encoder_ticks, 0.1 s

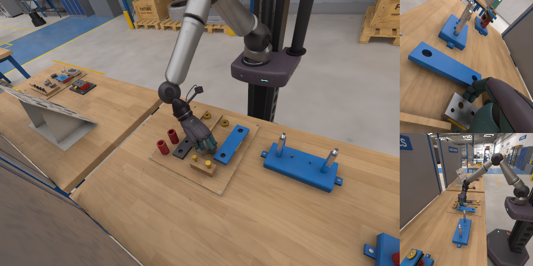R joints 19 45 13 85 37 54 -109, 582 27 17, 0 1 -100, 24 97 1, 59, tips 15 10 124, 24 84 125, 6 84 125, -10 40 66, -21 39 60. Torso joints 650. Base. Camera 905 339 575, -48 -48 -73, -56 81 -17
2259,2562,2192,3016,2466,2658,808,59,15,10,124,24,84,125,6,84,125,-10,40,66,-21,39,60,650,0,0,2048

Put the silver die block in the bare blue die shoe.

2259,2562,2192,3016,2466,2658,808,51,15,15,124,24,79,125,6,79,125,-10,41,65,-22,39,60,650,0,0,2048
